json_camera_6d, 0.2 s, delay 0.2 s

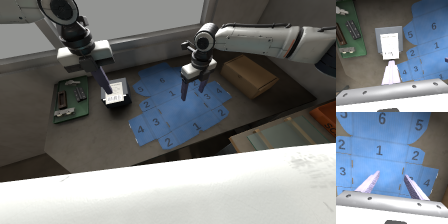R 115 -87 596, 0 52 85, 87 -42 26, 90. L -224 -83 475, 0 52 85, 94 -29 17, 0. Base. Head -7 59. Camera 1265, 0 -52 -85
{"right": {"position": [0.115, -0.087, 0.596], "rotation": [-0.492, -0.744, 0.452, 0.870, -0.420, 0.257], "gripper": 0.090}, "left": {"position": [-0.224, -0.083, 0.475], "rotation": [-0.334, -0.804, 0.493, 0.943, -0.287, 0.170], "gripper": 0.000}, "base": [0.000, 0.000, 0.000], "head": [-0.116, 1.025]}

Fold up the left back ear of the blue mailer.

{"right": {"position": [0.116, -0.069, 0.625], "rotation": [-0.491, -0.745, 0.451, 0.871, -0.419, 0.257], "gripper": 0.090}, "left": {"position": [-0.162, -0.036, 0.563], "rotation": [-0.477, -0.751, 0.456, 0.879, -0.418, 0.232], "gripper": 0.000}, "base": [0.000, 0.000, 0.002], "head": [-0.115, 1.024]}
